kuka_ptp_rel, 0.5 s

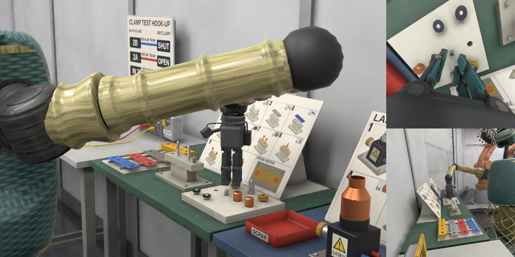R joints 114 50 61 120 99 74 -63, 632 -195 72, 0 1 -100, 79 61 0, 26. Torso joints 575. Camera -411 -1201 520, 65 73 -21, 74 -67 0

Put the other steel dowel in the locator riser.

PTP_REL {A1 -2.77, A2 -0.40, A3 0.33, A4 -0.54, A5 -2.47, A6 -0.67, A7 -15.69}
